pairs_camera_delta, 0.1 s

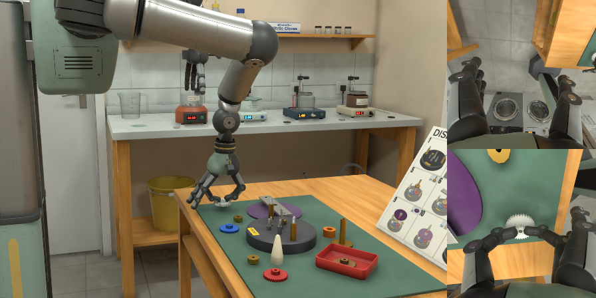R -4 150 1340, -5 98 21, -96 1 -27, 9, tips 0 -15 128, 23 85 142, 0 11 130, -23 89 140. L -92 -215 1664, -1 98 22, 28 21 -94, 126, tips 0 76 145, 23 -74 147, 0 -74 147, -23 -74 147. Base. Camera 1320, 1 -98 -22

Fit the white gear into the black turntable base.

R: position x=+13 y=-21 z=-25 rotation rx=+0.0 ry=+0.0 rz=+0.1 grip=-9 thumb thumb_x=+0 thumb_y=+12 thumb_z=-7 index index_x=+0 index_y=-6 index_z=+3 middle middle_x=+0 middle_y=-20 middle_z=-14 ring ring_x=+0 ring_y=+0 ring_z=+0 | L: position x=+0 y=+0 z=+0 rotation rx=+0.1 ry=+0.0 rz=+0.0 | base forward=+0 left=+0 turn_left=+0.0
